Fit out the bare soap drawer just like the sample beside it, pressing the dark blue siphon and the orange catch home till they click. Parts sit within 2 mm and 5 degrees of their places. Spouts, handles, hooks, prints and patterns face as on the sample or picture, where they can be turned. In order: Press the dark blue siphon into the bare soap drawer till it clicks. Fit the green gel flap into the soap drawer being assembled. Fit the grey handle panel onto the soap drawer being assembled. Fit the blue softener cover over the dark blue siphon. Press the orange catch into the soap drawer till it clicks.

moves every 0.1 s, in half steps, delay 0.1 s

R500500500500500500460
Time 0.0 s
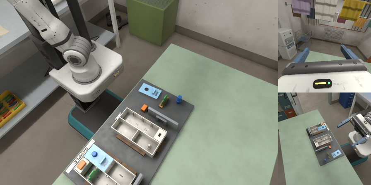C556 R523559376587513453457477413110e379556410

R501508496502500501460
R504520493503498503460
R508540485506496502500
R510558477510492504460
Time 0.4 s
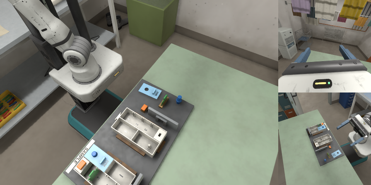C556 R523562375588514454458478412096e379556411

R512578468512490508460
R516592463515486510465
R517600462516484512500
R519604460518482516500
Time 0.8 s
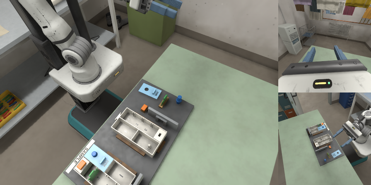C556 R526579369590523463466484407060e384554417

R517604462518482521500
R516606461519482524500
R513602464517482526500
R512594465514484526500
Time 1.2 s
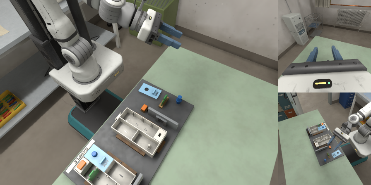C556 R530600360589540479480493402047e399550419

R511580470513486525500
R508566475510488519500
R507548483507492514500
R505530488505494507500
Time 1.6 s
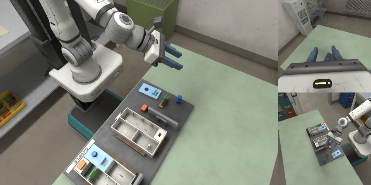C556 R532616354583555492491499400047e414547412

R502516494
hold
R500500500499500502500
hold
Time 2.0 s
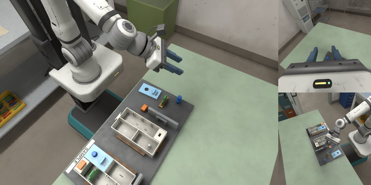C556 R532619353582557494493500400047e418547409

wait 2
R500500500
R500508500e500508500
R500520500e500520500
R500534500e500534500
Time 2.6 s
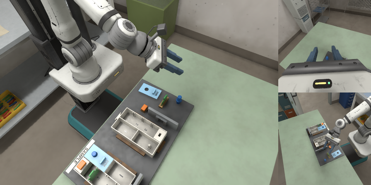C556 R532620353582557494493500400047e418547409

R500546500e501542498
R500556500e503544497
R500550500e501544498
R500546500e501544498
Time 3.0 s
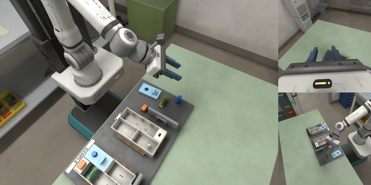C556 R532629353582557494493500400047e419555409

R500542500e500544500
R500544500e500544500
R500542500e499544502
R500542500e499544502
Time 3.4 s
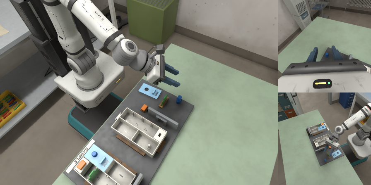C556 R532638353582557494493500400047e419564408

R500542500e499544502
R500544500e500544500
R500544500e500544500
R500544500e500544500
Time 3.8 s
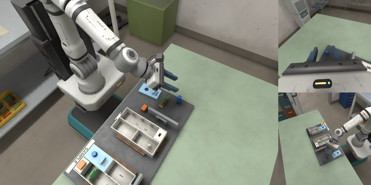C556 R532647353582557494493500400047e419574408

R500536500e497544503
R500524500e493538505
hold
hold
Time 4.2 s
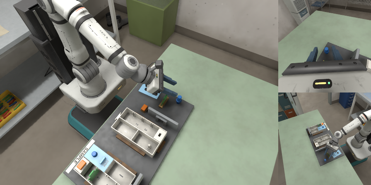C556 R532655353582557494493500400047e418583409

hold
hold
hold
hold
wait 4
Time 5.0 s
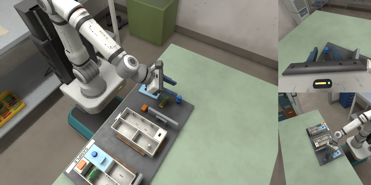C556 R532655353582557494493500400047e418583409

R501512498501502498483
R504524495
R509540492
R515548492
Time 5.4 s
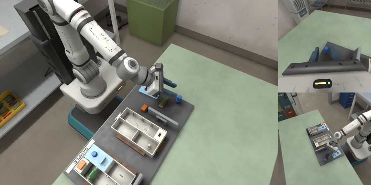C556 R533658353582557494492500400033e419583408

R524544494
R528534495
R524522497
R517514499500498500500
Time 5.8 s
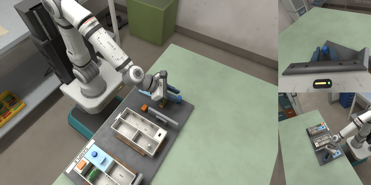C556 R538667351582557494492500400030e426583403

R508504499
hold
R500500500
hold
R500500500500500500470
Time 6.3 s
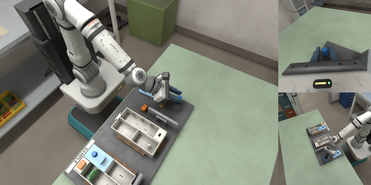C556 R540668351582557494493500400030e429584401

hold
hold
hold
hold
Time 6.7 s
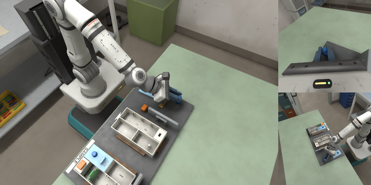C556 R540668351582557494493500400017e429584401

hold
R500498500
R500488500
R498474499
R495452496500504497500
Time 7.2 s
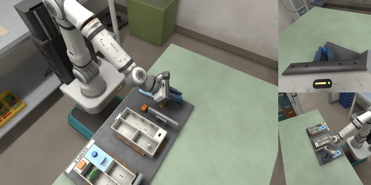C556 R540666351582557494493500400016e429584401

R491436489500510494500
R481430476498518493500
R472436459498526490500
R467452450498532490500
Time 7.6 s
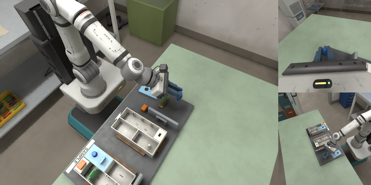C556 R537654348583554486484500401016e422583406

R464470447498536493500
R465490446498538496500
R465498448497538497500
R465506448498538499500
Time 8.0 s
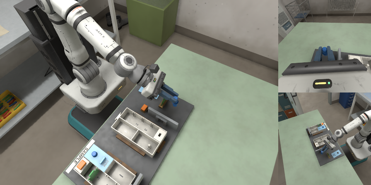C556 R529648337580549465459501409016e416583410

R465506448500536500500
R464508447500536503500
R464506447500536503500
R467506447502536501500
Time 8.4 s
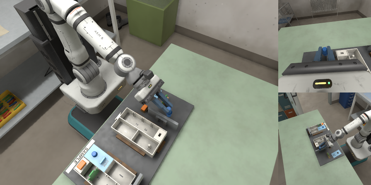C556 R522650326568550446437500422016e416583411

R465506446503536503500
R465506446505536504500
R464506447505536504500
R464506447505536504500
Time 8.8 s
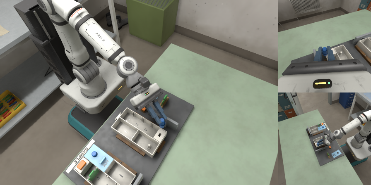C556 R515651315551552432419501441016e418583409

R464506447505536504500
R466504451505532504500
R469508457503528503500
R472508465503524500500
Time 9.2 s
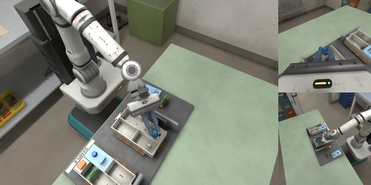C556 R507653304532556424408500462016e423583405

R478512473503520500500
R486514483502514501500
R492516491
R497510495
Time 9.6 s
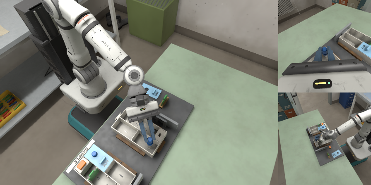C556 R503655299522557421404501474016e427583402

R498504499
hold
hold
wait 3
R499506502503502500500
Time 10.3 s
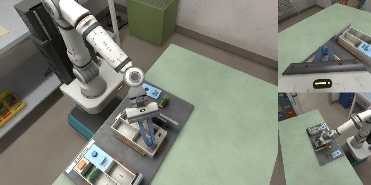C556 R503656299522557421404500474016e427583401

R500514503506502502500
R500518503
R499518502503500503500
R499520502
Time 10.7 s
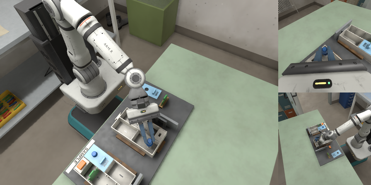C556 R503659299521560422403500474016e428584400

R500524500
R500530500
R500524500
hold
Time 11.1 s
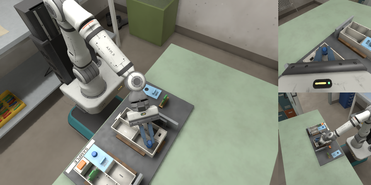C556 R503664299520560423403500475016e430584399

R500504500
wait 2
R500508500
R500514497
R500522497
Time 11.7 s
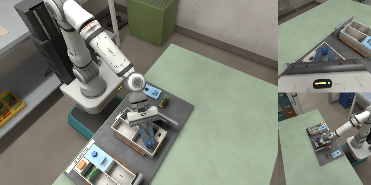C556 R503665299520560422403500474016e431584398

R501526496
R501526496
R500528497
hold
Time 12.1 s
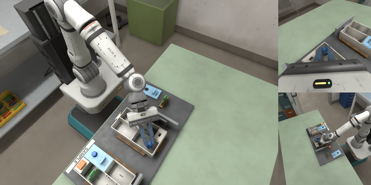C556 R503665299521558421403500474016e431584398

R500526497
R500514500
R500502500
R500496500
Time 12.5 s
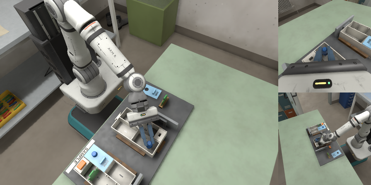C556 R503665299521558421403500474016e431584398

R499492502
hold
R500494500
hold
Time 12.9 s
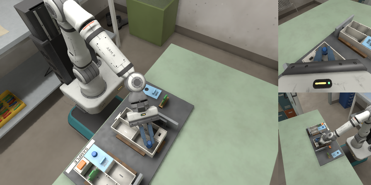C556 R503665299520560423403500474016e430584398

hold
hold
R499504502
R499508502
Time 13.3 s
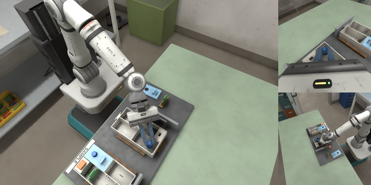C556 R503664299520560423403500475016e430584398

R500508500
hold
hold
R500502500500500500526
hold
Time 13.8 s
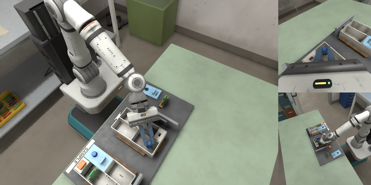C556 R503665299520560423403500474016e431584398

hold
hold
hold
hold
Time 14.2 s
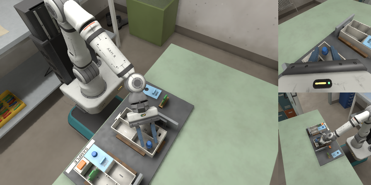C556 R503666299520560423403500474042e431584398

R499494504
R498482511
R498468527500496500500
R502458547500490500500
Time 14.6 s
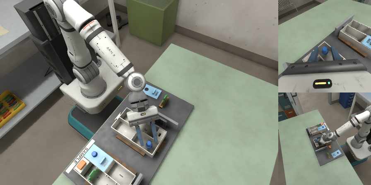C556 R503664300520560423403500475042e430584399

R508460570500480500500
R516470591500472500500
R522484602501464498500
R527496600503462500500
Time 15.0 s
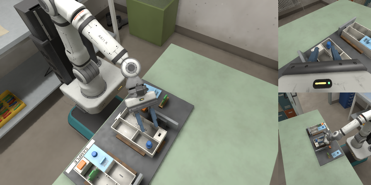C556 R504657314530560426407500462042e419583408

R526504597503460500500
R528508599502460501500
R526508597502462501500
R526508592502464501500
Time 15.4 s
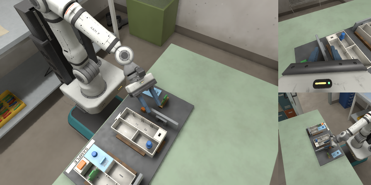C556 R510656334549561437421500438042e407584415

R524506579501468498500
R517506565501474498500
R515506550500480500500
R509504535500486500500
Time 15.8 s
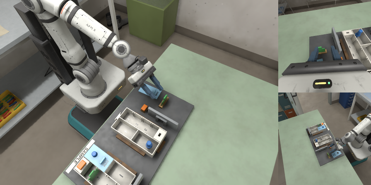C556 R514657351562561450437500423042e400585416

R506502521
hold
hold
hold
